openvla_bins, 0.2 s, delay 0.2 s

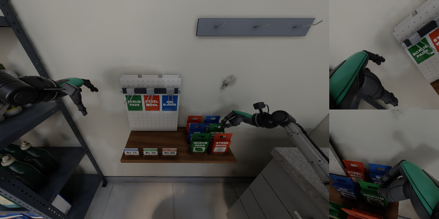R 308 81 591, -63 59 50, 7 -60 80, 0, tips 15 38 125, 24 53 126, 7 53 126, -10 40 66, -21 39 60. L -300 -37 450, 0 50 87, -1 87 -50, 96, tips 15 9 124, 24 -102 125, 7 -102 125, -10 -40 66, -21 -39 60. Base. Head 0 22. Camera 515, 0 -84 -54

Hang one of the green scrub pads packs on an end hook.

128 105 113 128 128 128 1 129 140 121 126 123 125 128 122 125 128 128 126 129 128 127 128 128 128 128 128 128 254 128 128 128 128 128 128 128 128 128 128 128 128 128 128 128 128 128 128 128 128
